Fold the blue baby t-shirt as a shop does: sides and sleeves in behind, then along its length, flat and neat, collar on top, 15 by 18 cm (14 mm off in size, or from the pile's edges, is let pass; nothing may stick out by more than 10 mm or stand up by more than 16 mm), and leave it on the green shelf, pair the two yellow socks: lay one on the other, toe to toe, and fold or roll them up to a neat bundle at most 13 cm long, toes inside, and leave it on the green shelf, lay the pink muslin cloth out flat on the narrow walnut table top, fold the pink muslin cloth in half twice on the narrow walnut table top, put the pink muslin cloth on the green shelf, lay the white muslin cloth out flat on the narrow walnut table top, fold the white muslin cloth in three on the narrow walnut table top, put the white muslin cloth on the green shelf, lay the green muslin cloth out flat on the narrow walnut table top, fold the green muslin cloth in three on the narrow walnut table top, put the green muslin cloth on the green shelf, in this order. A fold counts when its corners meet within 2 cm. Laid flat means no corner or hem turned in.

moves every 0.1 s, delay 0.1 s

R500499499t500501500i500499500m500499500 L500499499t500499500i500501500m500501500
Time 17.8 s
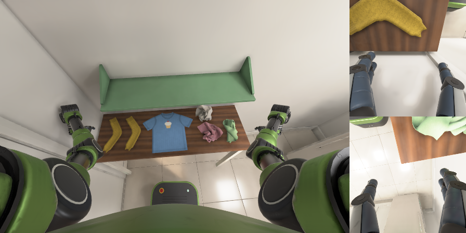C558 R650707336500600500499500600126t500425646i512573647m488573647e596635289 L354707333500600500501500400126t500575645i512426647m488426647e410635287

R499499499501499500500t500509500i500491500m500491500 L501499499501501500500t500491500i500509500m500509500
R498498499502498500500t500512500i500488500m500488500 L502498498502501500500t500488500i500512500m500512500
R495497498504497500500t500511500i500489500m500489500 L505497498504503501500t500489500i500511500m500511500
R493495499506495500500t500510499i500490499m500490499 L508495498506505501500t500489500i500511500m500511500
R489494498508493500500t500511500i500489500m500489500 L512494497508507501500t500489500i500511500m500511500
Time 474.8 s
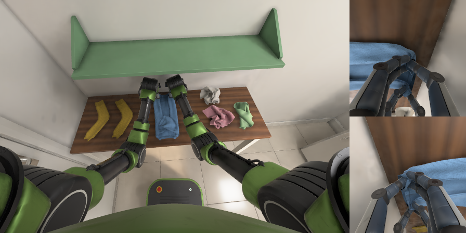C559 R497675400492598516504516401000t500493646i512505647m488505647e535640295 L472675397506598517489483598000t500507646i512496646m488496647e455647288

R500499499501500500500
hold
L501499499
hold
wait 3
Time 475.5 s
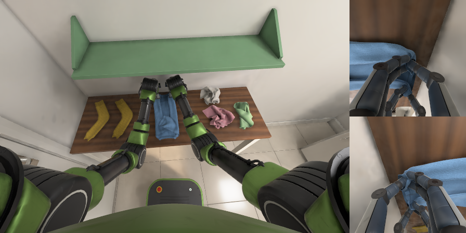C559 R497675400492598517504517402000t500493646i512505647m488505647e535640294 L472674396506598518489483598000t500507646i512496646m488496647e455647287

hold
hold
hold
hold
hold
L500499499
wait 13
R500497497501500500500 L500497498501500500500
R501494495502500500500 L501495496502500500500
R501491492504501500500 L501491493504499501500
R501487489507501501500 L501487489506499501500
R502483485509501501500 L502483484509499501500
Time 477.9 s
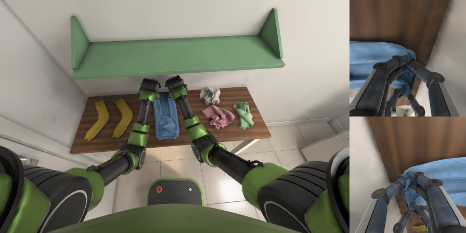C559 R497672398491598520503521402000t500493646i512505647m488505647e536642292 L472672395505598521488479597000t500507646i512496646m488496647e455648285

R503481481511500501500 L502480481511500501500
R503478477512500501500 L503479476512500501500
R503478473513500501500 L503478473513500501500
R503478469512500501500 L503479470512500501500
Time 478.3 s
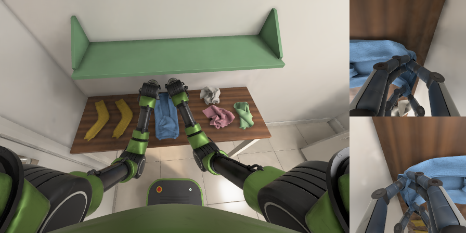C559 R498666392490594533503533406000t500493646i512505647m488505647e538647283 L473666389504594533488467594000t500507646i512496646m488496647e454652276

R504480467511501501500 L503479469512500501500
R504482466510501501500 L504481467511500501500
R504485465510501501500 L504484466510499501500
R504488464509500501500 L504488465509499500500
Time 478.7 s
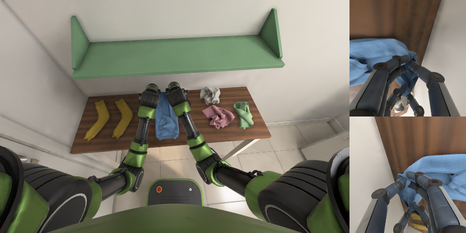C559 R499660382490589544502544410000t500494646i512505647m488505647e542652272 L474660379503589545488456589000t500507646i512496646m488496647e452656264

R504491463509500501500 L504492464508500500500i500517491
R504493462508500501500 L503494464507500501500
R504495462507500501500 L503495463507500501500
R503497462507500500500 L503496463507500501500
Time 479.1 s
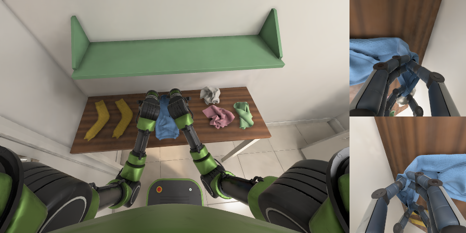C559 R500658371489585552501552415000t500494646i512505647m488505647e547656260 L475657369502585553488448585000t500507646i512496646m488496647e449658252

R503498462507500500500 L503498463507500500500
R503501462507500500500 L503501463507500500500
R503504462507500501500 L503504463507500500500
R504508463507501501500 L503509464507500501500
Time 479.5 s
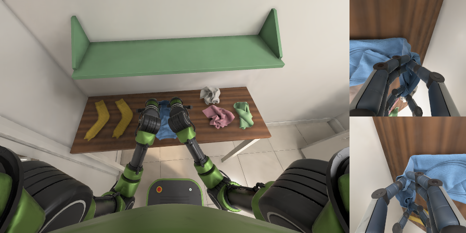C558 R499654362488580558502559419000t500494646i512505647m488505647e553654252 L474654360502581559488442580000t500507646i512496646m488496647e443654241

R503513463507501501500 L503512465507500501500
R503516465507500501500 L503516467507500501500
R503518468507500500500 L503518469507500500500
R503520472506500500500 L503520473507500500500
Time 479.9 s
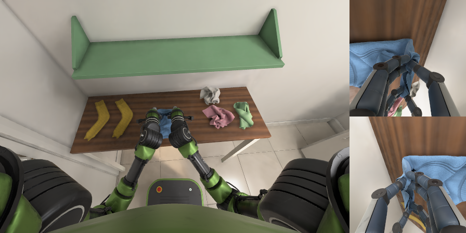C558 R500659350488575565501566424000t500494646i512505647m488505647e562654241 L475659349501575566488435575000t500507646i512496646m488496647e435652229

R502521476506500500500 L503521477506500500500
R502520481505500501500 L502520482505500501500
R502518485504500501500 L502518486504500500500
R502514489503500501500 L502514489503500500500
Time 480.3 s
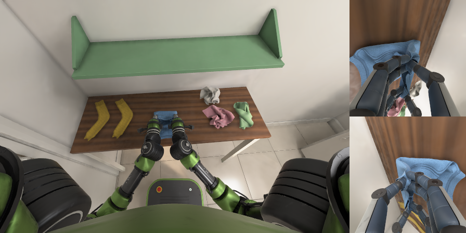C558 R501665344487571569500569428000t500494646i512505647m488505647e569653235 L476665343501571570488431571000t500507646i512496646m488496647e428649222

R501511492502500500500 L501511493
hold
L500503498
hold
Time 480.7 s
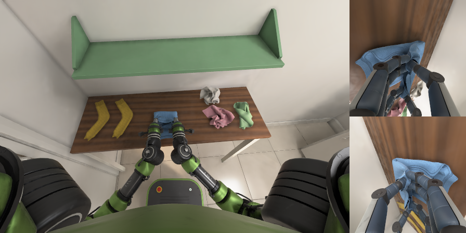C558 R501667343487570570500571429000t500494646i512505647m488505647e571652234 L476667342501571571488430570000t500507646i512496646m488496647e427649221

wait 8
R500501499 L500500498501500500500
R500502498 L500501497
R501503496501500500500 L501503495
R501504494502500500500 L501504493502500500500
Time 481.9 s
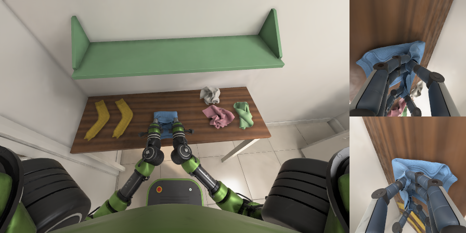C558 R501668343487570570500571429000t500494646i512505647m488505647e571652234 L476668341501570571488429570000t500507646i512496646m488496647e426648221

R501506493 L501506491
R500507492503500501500 L501508489503500501500
R500508491 L501509488
R501509491503500500500 L501509488503500500500
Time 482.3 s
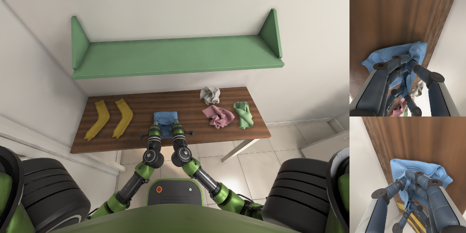C558 R501670341487569571500572431000t500494646i512505647m488505647e573651233 L476669339500569573488428568000t500507646i512496646m488496647e423647220

R501508491502500500500 L501508490
R501508493502500500500 L501507491502500500500
R500506494 L500506494
R500504496 L500504495
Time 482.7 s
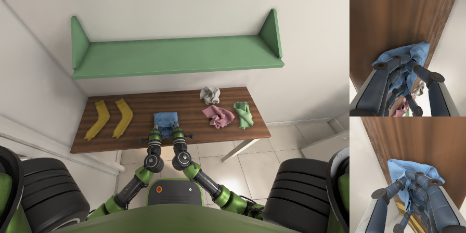C558 R501672338487567573500574432000t500494646i512505647m488505647e576651232 L477672336500567574488426567000t500507646i512496646m488496647e420646219

hold
hold
hold
hold
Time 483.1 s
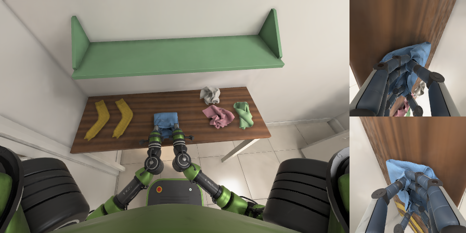C558 R501673338487567573500574433000t500494646i512505647m488505647e576651232 L477673335500567575488426566000t500507646i512496646m488496647e419646219

R501499498t500523487i500482491m500484492 L500499498t500477487i500515492m500517491
R501497496t500509493i500494495m500496496 L501497496t500491494i500503496m500505496
R501496494t500490498i500511499m500512499 L501496494t500510499i500488499m500489499
R501496493t500481500i500517500m500518500 L501495493t500518500i500485500m500483500
R501496493t500478501i500521501m500521501 L500496493t500522501i500478501m500478500
R501496493t500485501i500515501m500514501 L500496493t500515501i500485501m500485501
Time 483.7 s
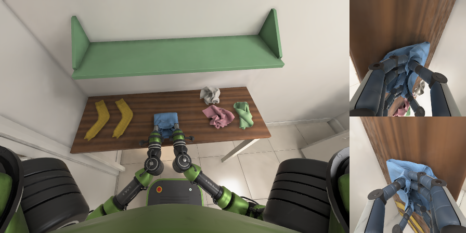C558 R502672336487567573500574433023t500479645i512519647m488519646e578650231 L477672333500567575488426566022t500521645i512483646m488482646e418645219

R501495493t500494500i500507500m500506500 L500496493t500506500i500492500
R501495493m500501500 L500495493i500498500m500498500
R501495493t500501500 L501495494t500499500
R501496494t500502500i500498500m500498500 L501495494
